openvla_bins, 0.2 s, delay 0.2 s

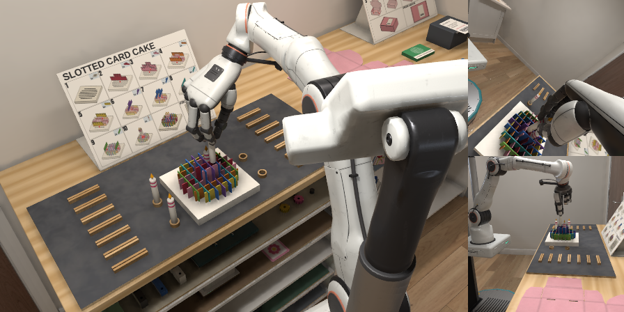R -56 -52 1151, -8 76 65, -71 41 -57, 5, tips 22 50 176, 33 74 177, 9 79 177, -14 61 79, -31 60 72. Base. Camera 914, -4 -75 -66

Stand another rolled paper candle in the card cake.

127 129 129 132 128 128 0 128 128 128 128 128 128 128 128 128 128 128 128 128 128 128 128 128 128
